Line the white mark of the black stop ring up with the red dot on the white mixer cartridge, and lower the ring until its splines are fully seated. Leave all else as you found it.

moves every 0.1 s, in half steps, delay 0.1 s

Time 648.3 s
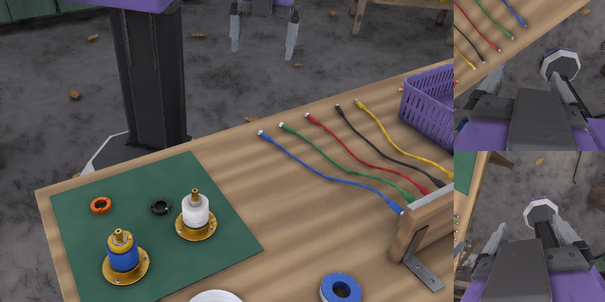C540 R421563431500600500404500527094e364514492 L521591432500600500404500527094e477493490

hold
L493500489500506500500e495504490
L479500468500516502500e490510477
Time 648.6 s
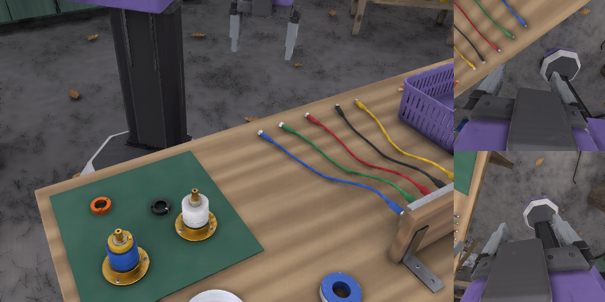C540 R421563431500600500404500527094e364514492 L521591432500600500404500528094e477493490

L463500441500530504500e493514464
L449500416499542506500e506518457
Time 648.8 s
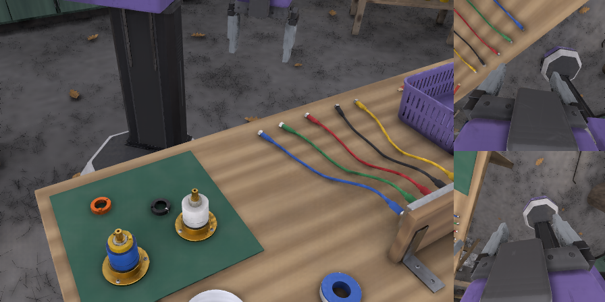C540 R421563431500600500404500527094e364514492 L518590427499600500406499535094e476494487

L439500401499550508500e518520452
L437500395497554508500e526524448
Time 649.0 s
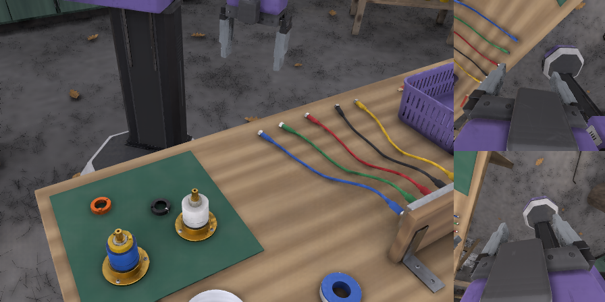C540 R421563431500600500404500527094e364514492 L513591419497600500413497549094e477496483

L435502393497554508500e525528444
L435502393497554508500e525534440
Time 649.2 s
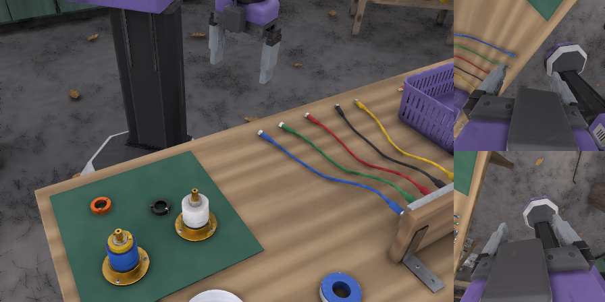C540 R421563431500600500404500527094e364514492 L507591409494600501422495563094e480498478

L433504393495554510500e525540438
R498500500 L435506393495554510460
